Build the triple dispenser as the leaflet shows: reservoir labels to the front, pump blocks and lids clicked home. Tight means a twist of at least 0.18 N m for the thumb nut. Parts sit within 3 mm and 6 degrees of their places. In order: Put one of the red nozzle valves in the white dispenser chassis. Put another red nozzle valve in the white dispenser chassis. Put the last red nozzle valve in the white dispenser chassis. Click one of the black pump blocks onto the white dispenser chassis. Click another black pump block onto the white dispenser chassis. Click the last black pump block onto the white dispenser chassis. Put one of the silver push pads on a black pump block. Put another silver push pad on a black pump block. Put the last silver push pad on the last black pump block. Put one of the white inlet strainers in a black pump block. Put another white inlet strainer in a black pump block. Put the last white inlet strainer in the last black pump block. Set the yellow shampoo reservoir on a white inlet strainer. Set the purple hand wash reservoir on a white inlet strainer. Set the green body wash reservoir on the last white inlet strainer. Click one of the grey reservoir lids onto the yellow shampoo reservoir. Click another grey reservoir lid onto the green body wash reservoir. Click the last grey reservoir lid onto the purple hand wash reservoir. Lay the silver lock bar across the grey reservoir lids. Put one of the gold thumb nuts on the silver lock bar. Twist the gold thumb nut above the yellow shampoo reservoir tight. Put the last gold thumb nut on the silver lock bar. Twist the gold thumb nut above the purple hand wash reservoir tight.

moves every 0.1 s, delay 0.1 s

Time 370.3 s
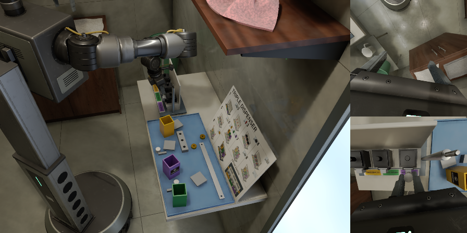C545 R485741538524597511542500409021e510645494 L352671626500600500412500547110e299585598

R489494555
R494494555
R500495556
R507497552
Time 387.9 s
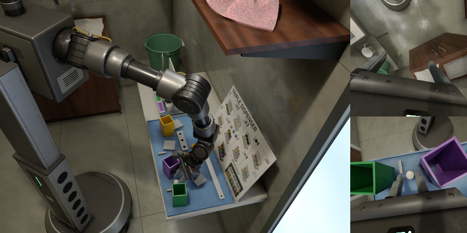C545 R504763413454588487473500596032e513641416 L353671626500600500412500547110e299586598

R499494501
hold
R499499502
R499502501
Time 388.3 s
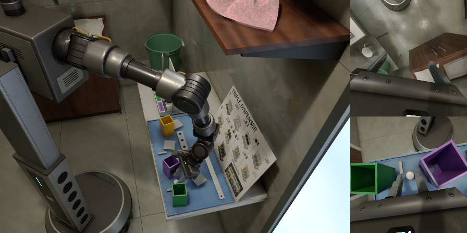C545 R503761413455588487473500596032e513640415 L352671626500600500412500547110e299586598

R500504501
R500504500
hold
hold
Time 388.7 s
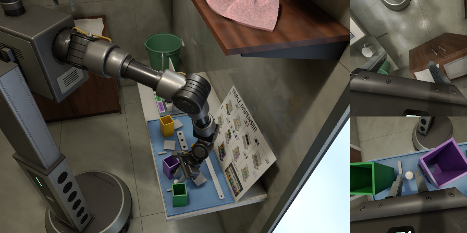C545 R503763413454588487473500596032e513641416 L352671626500600500412500547110e299586598

hold
R500495500
R500491500
R500497500
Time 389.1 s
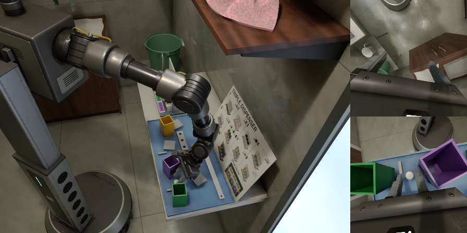C545 R503761413455588487473500596032e513640416 L352671626500600500412500547110e299586598

R500505500
R500507500
R500504500
hold
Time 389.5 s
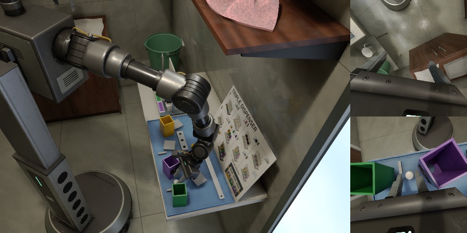C545 R503763413454588487473500596032e513641416 L352671626500600500412500547110e299586598

hold
hold
R500494500
R500491500
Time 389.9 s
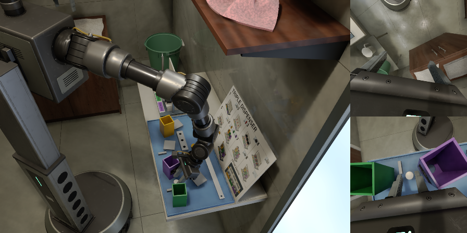C545 R503763413454588487473500596032e513641416 L352671626500600500412500547110e299586598

R500497500
R500505500
R500506500
R500504500
